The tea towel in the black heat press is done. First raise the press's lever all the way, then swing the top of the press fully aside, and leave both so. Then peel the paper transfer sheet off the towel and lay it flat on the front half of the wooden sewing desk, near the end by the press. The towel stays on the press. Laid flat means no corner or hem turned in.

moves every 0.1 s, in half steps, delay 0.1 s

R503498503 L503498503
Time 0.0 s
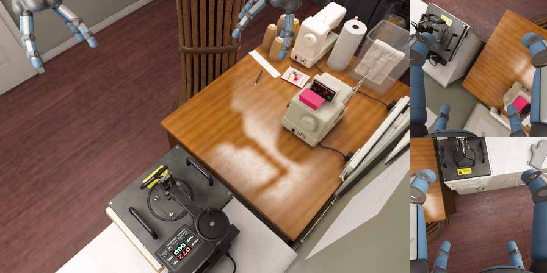C559 R395658420522588458404528508195t500390679i609500679m500609679r391500679e346652531 L547668448466592479449501586195t500610679i610500679m500390679r390500679e658640510

Ri503500499r497500499
Ri513500494r487500494
Ri523500489r477500489 L502500504
Ri526500486r474500486
Ri522500486r478500486
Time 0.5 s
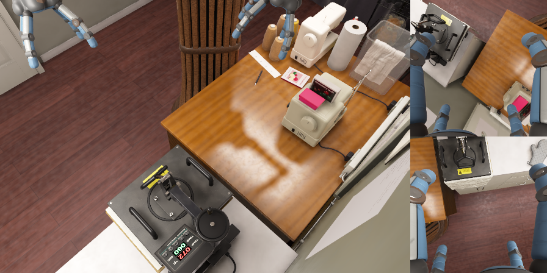C559 R395658420522588458404528508195t500390679i630500669m500609679r370500669e346652531 L547668448466592479449501586195t500610679i610500679m500390679r390500679e657640510

Ri515500488r485500488
Ri509500492r491500492
hold
hold
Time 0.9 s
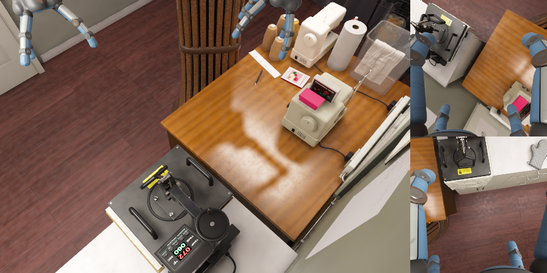C559 R395658420522588458404528508195t500390679i645500658m500609679r355500658e346652531 L547668448466592479449501586195t500610679i610500679m500390679r390500679e657640510

Li503500499r497500499
Li513500495r487500495
Li523500489r477500489
Li529500483r471500483
Li523500484r477500484
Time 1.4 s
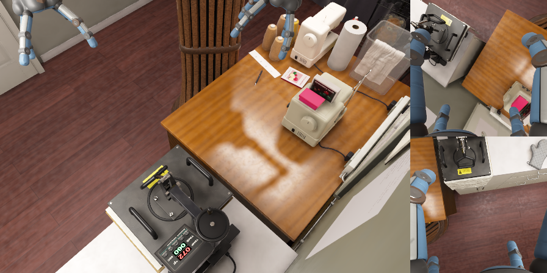C559 R395658420522588458404528508195t500390679i645500657m500609679r355500657e346652531 L547668448466592479449501586195t500610679i626500672m500390679r374500672e657640510

Li514500489r486500489
Li507500494r493500494
hold
Rt500501500
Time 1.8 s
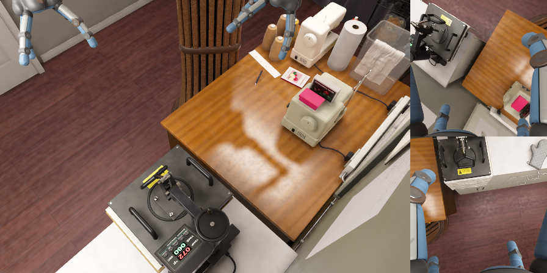C559 R395658420522588458404528508195t500390679i645500657m500609679r355500657e346652531 L547668448466592479449501586195t500610679i645500658m500390679r355500658e657640510

R504506500497494503500t500506500m500494500
R511520495494484505500t500512500m500489500
R520540486491472509500t500511500m500489500
R526558479486460513500t500509500m500489500
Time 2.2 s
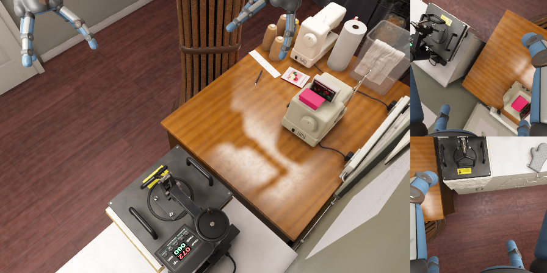C559 R397661418523587458403525499182t500399679i646500657m500601679r354500657e346657529 L547668448466592479449501586195t500610679i646500657m500390679r354500657e657640510

R528568474483454516500t500506500m500489500e498560477
R530572473481452517500t500505500m500489500e499566478
R532572474479450516500t500505500m500489500e503568477
R534572474479450516500t500507500m500489500
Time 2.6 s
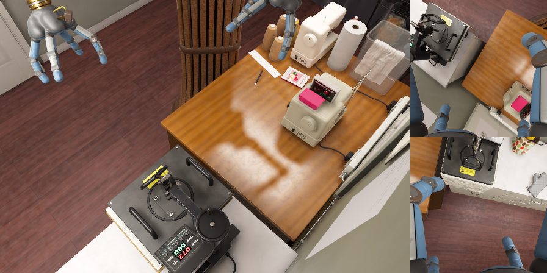C559 R403677412528585456408511463161t500408679i646500657m500588679r354500657e345672525 L547668448466592479449501586195t500610679i646500657m500390679r354500657e657640510

R533572472478452519500t500507500m500489500
R533570472478452519500t500508500m500489500
R533574472478452519500t500508500m500489500e512564479
R533572472475452518500t500508500m500489500e511560486
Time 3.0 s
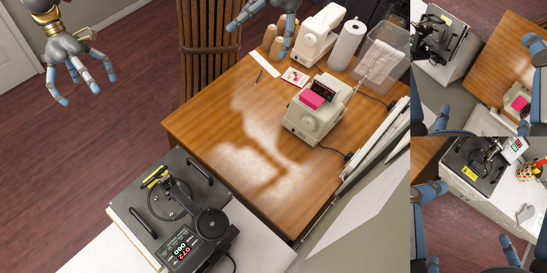C559 R410693405534582454428491431139t500417679i646500657m500575679r354500657e347687521 L547668448466592479449501586195t500610679i646500657m500390679r354500657e657640510

R534572474473454519500t500508500m500488500
R531574473474456521500t500508500m500488500
R532570470474456521500t500508500m500488500
R534572469474454521500t500510500m500487500e520554482
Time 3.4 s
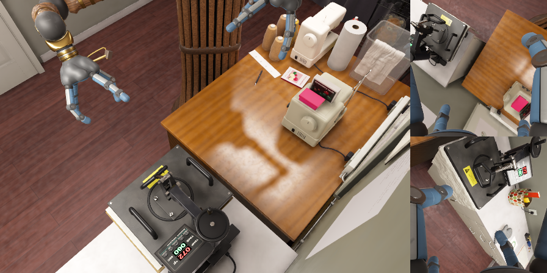C559 R417709398539578451460467415115t500427679i646500657m500561679r354500657e350700518 L547668448466592479449501586195t500610679i646500657m500390679r354500657e657640510

R534570469472454520500t500511500m500487500e520552486
R535570471472456520500t500512500m500487500e522550486
R535570471470458520500t500512500m500487500e524552485
R536568468470458520500t500513500m500487500e525548482
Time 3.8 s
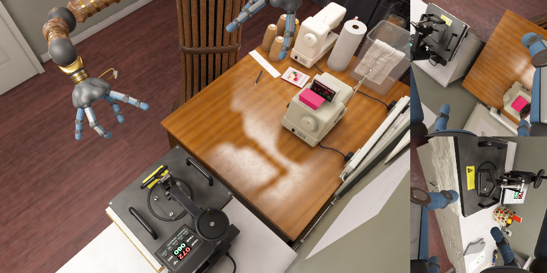C559 R424725391546574450496446416086t500440679i646500657m500546679r354500657e355712516 L547668448466592479449501586195t500610679i646500657m500390679r354500657e658640510

R538568467470458520500t500513499m500487499e528546479
R537568466469460523500t500513499m500486499e528542480
R537566466468462521500t500513500m500492500e529540478
R539564465472466520500t500511500m500495500e532538474
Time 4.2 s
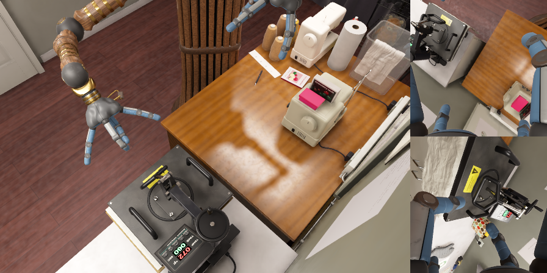C559 R432741383550570449531430435055t500457679i646500657m500531679r354500657e360721512 L547668448466592479449501586195t500610679i646500657m500390679r354500657e658640510

R538558467478474514500t500511500m500496500e531530473
R531546473486484508500t500512500
R519526483494494505500t500505498i498500502m500489496r502500502
R509508496496500502500t500501500i501500500m500499500r499500500
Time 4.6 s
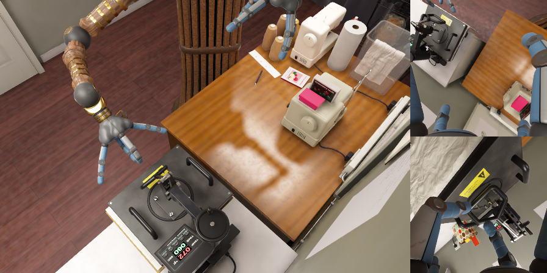C559 R440753376554567449547426453035t500471679i646500657m500526679r354500657e366726508 L547668448466592479449501586195t500610679i646500657m500390679r354500657e658639510

Rt500501499m500498499
Rt500510497i496500503m500490495r504500503
R499496503500500500500t500501501i499500500m500503501r501500500
Rt500500501i499500500m500499500r501500500
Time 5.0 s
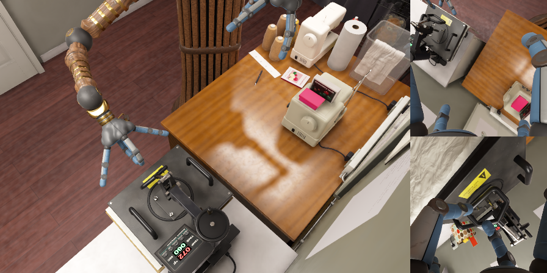C559 R440753375553567448547425453022t500476677i644500659m500518676r356500659e366726508 L547668448466592479449501586195t500610679i646500657m500390679r354500657e658640510

R504500498t500497502i503500498m500508503r497500498
R514510492
R521520484
R531528477m500502501
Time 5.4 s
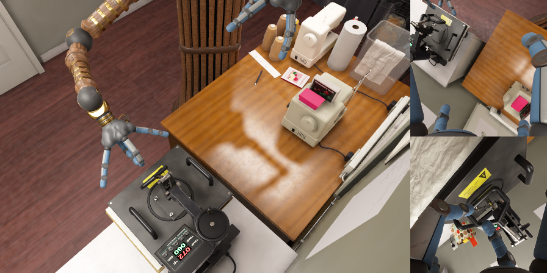C559 R442755374553567448548425453031t500474679i646500657m500525678r354500657e368727506 L547668448466592479449501586195t500610679i646500657m500390679r354500657e658640510

R534532474
R534532474501500502500
R527528477
R523522483e519500474
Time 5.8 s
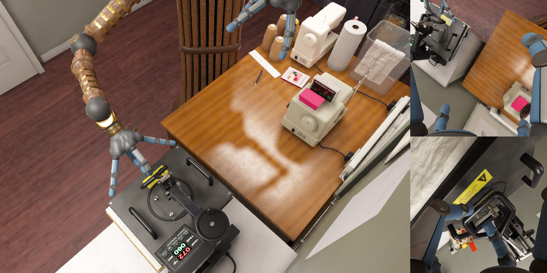C559 R448761368553567448548426453033t500474679i646500658m500526679r354500658e372729501 L547668448466592479449501586195t500610679i646500657m500390679r354500657e658639510

R520518486
R515516489
R513512490
R510506493
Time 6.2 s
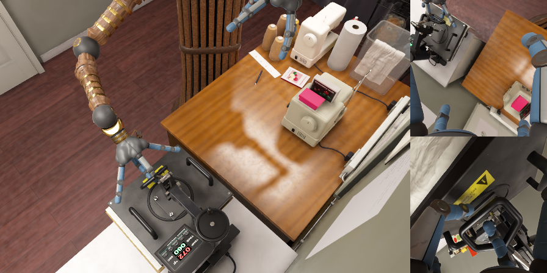C559 R452766364553567448548426453031t500474679i646500658m500525678r354500658e375729498 L547668448466592479449501586195t500610679i646500657m500390679r354500657e658640510

hold
R504500500m499504501
Rt500503500m499500501
Rt500504500m499498501
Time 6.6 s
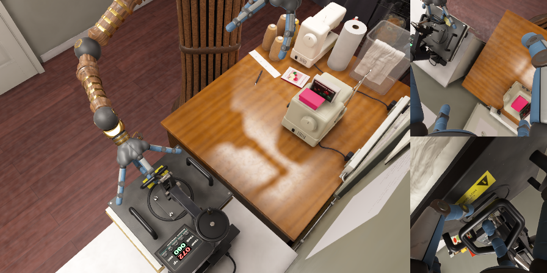C559 R452767364553567448548425453029t500474679i646500658m501522678r354500658e376730497 L547668448466592479449501586195t500610679i646500657m500390679r354500657e657640510

Rt500504500
Rt500504500m500497501
R501496502t500504500m500497501
Rt500504500m500496500 L500498504
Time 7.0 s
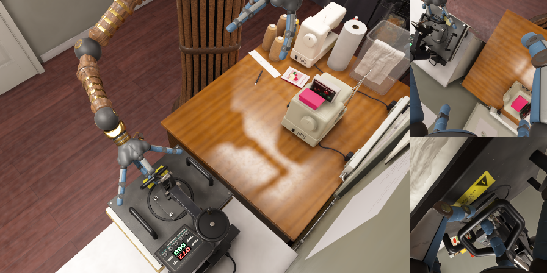C559 R453768363553567448548426453020t500479679i646500658m500519679r354500658e377730497 L548668448466592479449500586195t500610679i646500657m500390679r354500657e658640510

R501498502t500505500m500495500
Rt500504500m500495500
Rt500505500m500495500
Rt500503500m500494500
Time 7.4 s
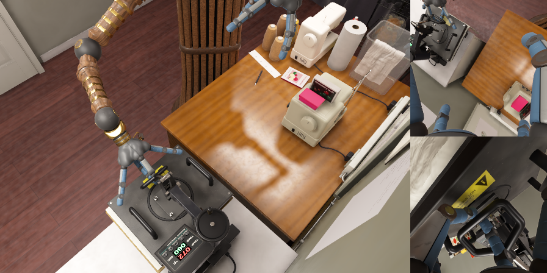C559 R453768363553567448548426453011t500484679i646500658m500515679r354500658e377730497 L548668448466592479449501586195t500610679i646500657m500390679r354500657e658640510

Rt500499500m500494500
Rm500494500
R502496504t500505498m500495497
Rt500515493i497500503m500484489r503500503
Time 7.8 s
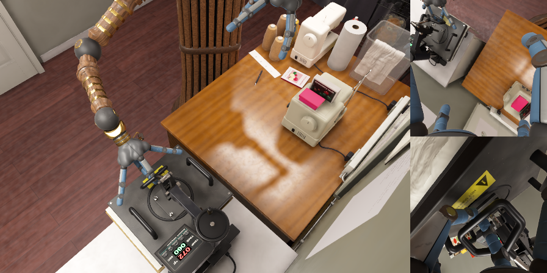C559 R453768363553567448548426453005t500484679i646500658m500509680r354500658e377730497 L547668448466592479449501586195t500610679i646500657m500390679r354500657e658640510

Rt500523487i493500506m500473478r506500506
R499496503t500525483i491500508m500468474r509500508
Rt500522485i492500507m500472477r509500507
Ri492500506m500473478r509500507
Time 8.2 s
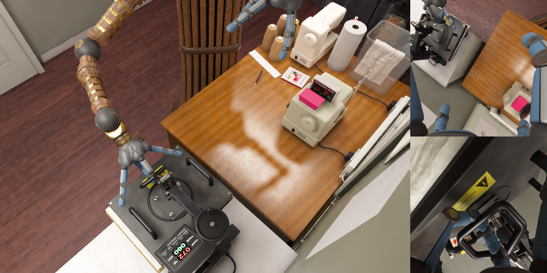C559 R453768363553567448548426453000t500491677i639500664m500503675r361500664e377730497 L548669448466592479449500586195t500610679i646500657m500390679r354500657e658640510

Ri492500505r507500505
R498492505t500501500i510500491m500501501r490500491
Rt500509494i508500494m500488492r490500492
Rt500518488i501500499m501476482r497500498
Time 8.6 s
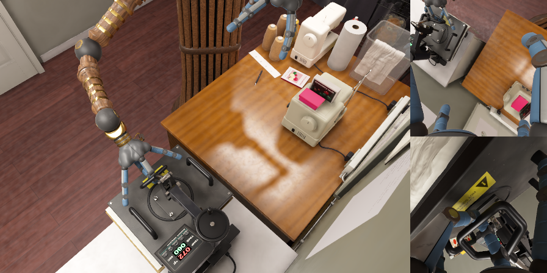C559 R454768363553567448548426453000t500489678i637500665m500504676r363500665e377730497 L548669448466592479449500586195t500610679i646500657m500390679r354500657e658640510

Rt500523484i492500506m501471476r508500506
Rr508500506
R493488510i492500505r507500505 Lt500495500m500505500
R484478518497500499500i492500505r508500505 Lt500490500m500510500
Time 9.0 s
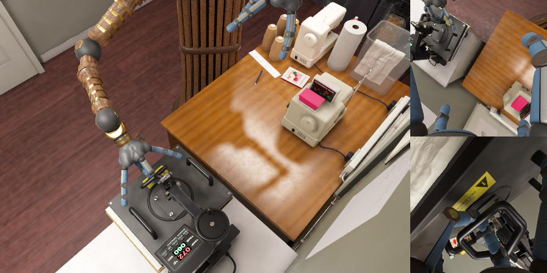C559 R454769363553567448548426453000t500491677i633500668m500503675r367500668e377730497 L548669448466592479449500586195t500610679i646500657m500390679r354500657e658640510

R475468527i492500505r508500505 Lt500488500m500512500
R467458533i492500505r507500504 Lt500490500m500511500
R461444540497500499500t500513492i497500502m500481487r501500501 Lt500493500m500511500
R451428547t500503498i503500498m500496497r496500498e463476530 Lt500495500m500511500
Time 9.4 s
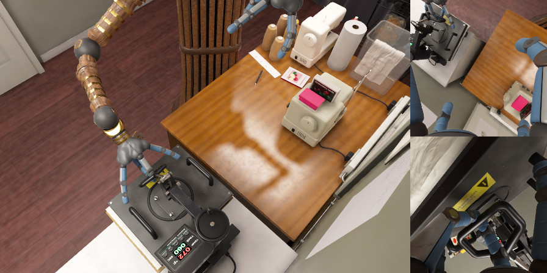C559 R452767365553567448548426453000t500491677i624500673m499504676r374500672e375731499 L548669447466592480449500586174t500597679i646500657m500403679r354500657e658639510

R444410552t500502498i505500497m500497497 Lt500495500m500511500
R452410548499500498500t500497500i509500494m500505500r493500495 Lt500494500m500511500
R477424526t500495500i513500491m501509501r491500493 L499502498497500499500t500493500m500511500
R492424510499498498500t500496501i515500490m501509502r488500490e483462492 L498502486494500496500t500492500m500512500
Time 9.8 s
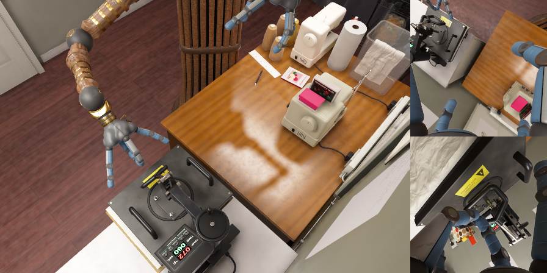C559 R441751375553565446547424455000t500488678i628500671m499506676r370500670e366726508 L546668450466592479450501586154t500590679i646500657m500416679r354500657e657639510

R500420504t500497501i512500491m501508502r489500491e484456490 L489500481490502492500t500492500m500512500
R499412503499500498500t500498501i508500494r492500493e487454486 L473494484481504487500t500492500m500512500e469470479
R500408504i505500496r495500496e491454480 L458490490475504483500t500492500m500512500e458480460
R502408504m500501501e496454476 L449488490472504477500t500492500m500512500e444494440
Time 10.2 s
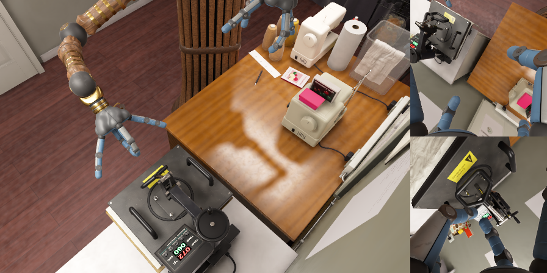C559 R440731375555564446546423455012t500484679i644500659m500516678r357500659e362715505 L543668445473591470452514586127t500579679i646500657m500432679r354500657e652634505

R509412496497500499500i501500499r498500499e502452471 L446488487471506476500t500492500m500512500e433492434
R519418483e508452464 L446490483471506476500t500491500m500512500e428488438
R526420475498500496500e515452456 L449492479471504474500t500489500m500512500e423484443
R535424471i502500498e522452451 L452492480472504473500t500488500m500513500e420470455
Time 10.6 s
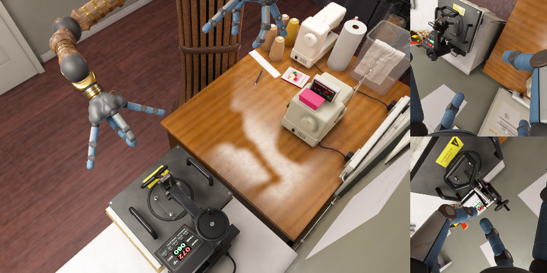C559 R442713373555563446545423456014t500483679i644500659m500517679r354500657e363704499 L531666440488587452460540583102t500568679i646500657m500446679r354500657e636631492

R538428467497500499500e525454449 L452490482474504472500t500488500m500513500e418476456
R542438468e530458449 L451490485474502472500t500487500m500513500e412478456
R541448468497500499500e531464453 L451492485475502474500t500487500m500513500
R533462472 L455492483477502473500t500487500m500513500e420462479
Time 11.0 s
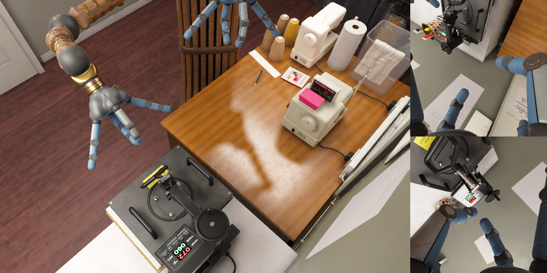C559 R451698365556563446545422456014t500483679i644500659m500516679r354500658e368694489 L521664434504577437473562574072t500552679i646500657m500461679r354500657e618624484

R527472477497500499500 L463494486482502475500t500487500m500512500e428484476
R526476479 L473496493487502482500t500487499m500507499e445502475
R524482485 L485496496491500489500t500487499m500504499e465508481
R515488493 L497496499t500490499m500502499
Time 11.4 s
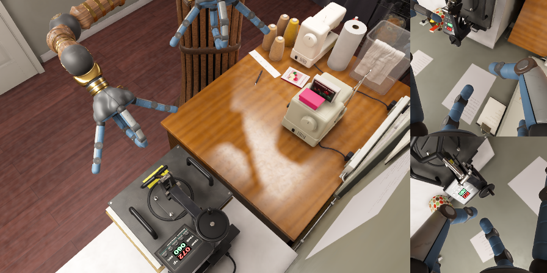C559 R456693360556562445544421457014t500483679i644500659m500516679r354500658e372690483 L513662431516568428485573566043t500536679i646500657m500473679r354500657e606622479

Lt500497498i498500502m500509496r502500502
Lt500500501i500500499m500501500r500500499
Lt500497501i500500499m500499501r500500499
R502498504 Lt500493497i498500502m500508496r502500502
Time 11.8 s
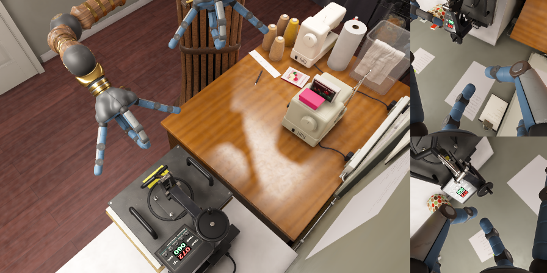C559 R457692359556562445544421457014t500483679i644500659m500516679r354500658e372690483 L513662431516567427485574565033t500530678i645500659m500477677r355500659e605622479

Lt500499500i501500499m500498501r499500499
R504498505 Lt500499501
L504498505
R504496505
